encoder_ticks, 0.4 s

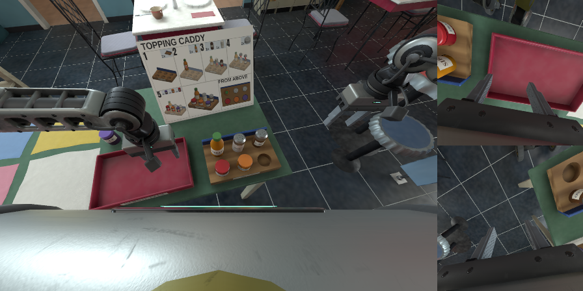R joints 60 77 -66 111 -98 87 -147, 378 -370 172, 0 0 -100, 0 100 0, 58. L joints 73 54 -97 135 -112 83 -84, 284 168 120, 0 0 -100, -23 97 0, 69. Torso joints 477. Base. Head 0 62. Camera 104 0 531, 47 0 -88, 0 -100 0
2734,2930,1294,3315,937,3039,373,58,2876,2657,948,3583,778,2991,1096,69,477,0,0,2048,2048,2753

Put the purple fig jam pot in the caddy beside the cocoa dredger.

2734,2929,1294,3315,936,3040,373,58,2890,2819,965,3502,826,2935,856,72,477,0,0,2048,2048,2753
